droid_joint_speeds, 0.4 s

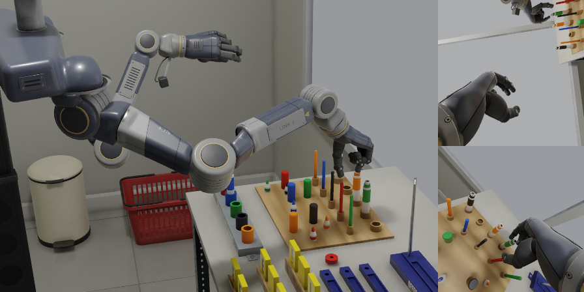R joints 38 72 -59 53 55 -66 3, 692 -329 128, -1 1 -100, 100 6 -1, 22, tips 15 21 124, 15 72 125, 6 43 74, -10 40 66, -22 39 59. L joints -52 46 46 117 -2 -70 -89, 576 89 324, 88 25 -41, -40 85 -34, 33, tips 15 -22 124, 24 -71 125, 6 -71 125, -10 -40 66, -21 -39 59. Torso joints 594. Base. Camera -236 -1629 905, 37 83 -41, 91 -42 -4

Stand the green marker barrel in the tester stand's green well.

[-0.23, 0.14, 0.06, -0.64, 0.12, 0.23, -0.28, 0.77, 0.000, 0.000, 0.000, 0.000, 0.000, 0.000, 0.000, 0.000, 0.000, 0.000, 0.000, 0.000, 0.000, 0.000, 0.000, 0.00, 0.00, 0.00, 0.01, 0.00, 0.00, 0.00, 0.66, 0.000, 0.000, 0.000, 0.000, 0.000, 0.000, 0.000, 0.000, 0.000, 0.000, 0.000, 0.000, 0.000, 0.000, 0.000, 0.000, 0.000, 0.000, 0.000]
